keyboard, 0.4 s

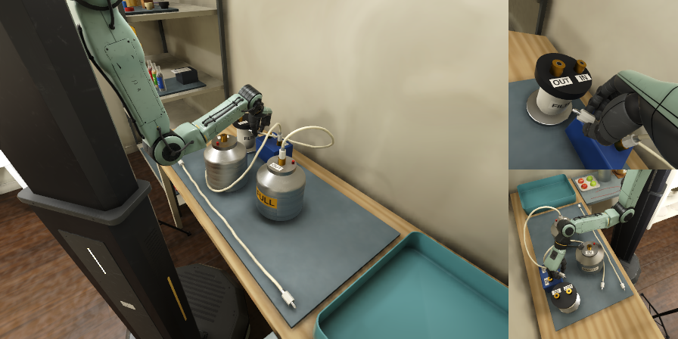R 6 547 1002, -3 99 12, 43 -10 90, 14, tips 20 38 148, 30 73 150, 9 69 150, -13 50 68. Base. Camera 712, -1 61 79, 100 2 0

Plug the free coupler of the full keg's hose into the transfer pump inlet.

> a10 f30 s1 i1 q1 x14 ring -1 2 -1
